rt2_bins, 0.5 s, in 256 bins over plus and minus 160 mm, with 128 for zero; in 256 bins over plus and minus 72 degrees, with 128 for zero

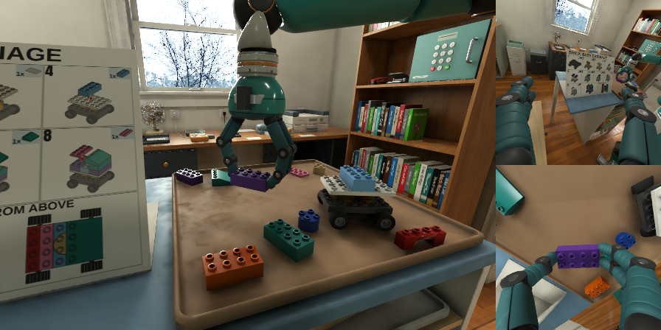R 414 -322 961, 2 2 -100, -96 -28 -2, 58, tips 0 -39 145, 12 37 146, -12 37 146. L 421 456 1198, 58 -79 -19, -76 -61 22, 126, tips 0 75 145, 12 -74 147, -12 -74 147. Base. Head -45 17. Camera 174 -66 1080, 67 -68 -29, -71 -70 0

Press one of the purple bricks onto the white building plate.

0 92 98 143 128 127 93 167 128 128 128 128 128 128 128 128 128 128 128 128 128 128 128 0 128 128 128 128 128 128 128 128 128 128 128 128 128 128
